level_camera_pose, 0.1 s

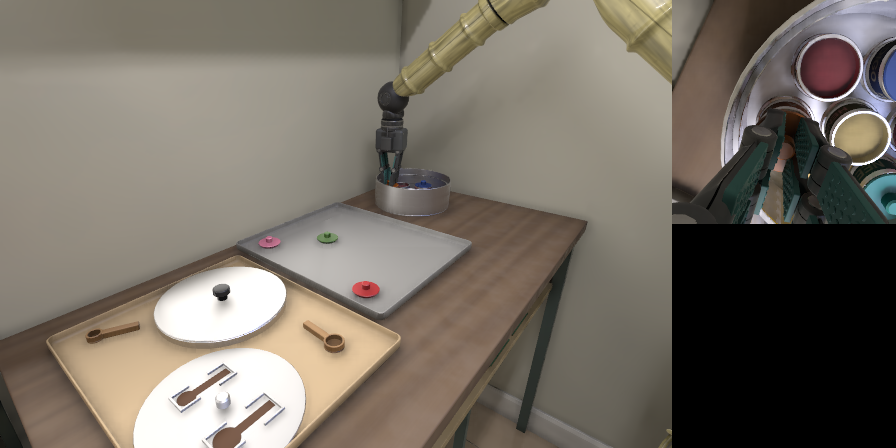R 157 333 1109, 0 100 -1, 89 0 -45, 11. Base. Camera 408, -1 40 92, 100 1 0
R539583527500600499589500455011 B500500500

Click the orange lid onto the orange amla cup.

R539587527500600500589500455000
